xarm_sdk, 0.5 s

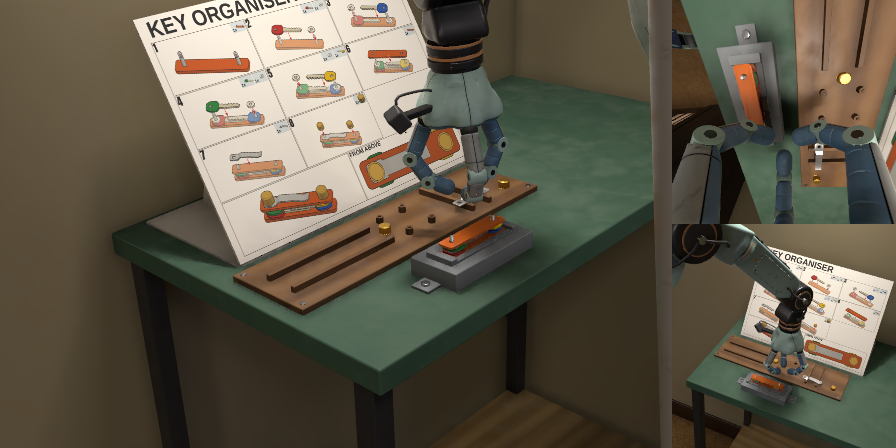R 450 -289 61, -6 -2 -100, 81 -58 -3, 21, tips 0 -19 132, 16 9 132, -16 10 132. Base. Camera -171 484 495, 67 -61 -43, -70 -71 -6
arm.set_servo_cartesian([450.3, -289.1, 60.5, -178.1, 2.9, 54.5])
arm.set_gripper_position(128)
arm.move_thumb(0.0, -19.3, 132.0)
arm.move_index(15.8, 9.2, 131.7)
arm.move_middle(-15.9, 9.5, 131.9)
base.move(0.0, 0.0, 0.0)

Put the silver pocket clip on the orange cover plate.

arm.set_servo_cartesian([485.9, -326.7, 58.6, -180.2, 0.9, 16.3])
arm.set_gripper_position(119)
arm.move_thumb(0.0, -17.9, 132.4)
arm.move_index(16.1, 9.0, 132.1)
arm.move_middle(-15.1, 9.3, 132.3)
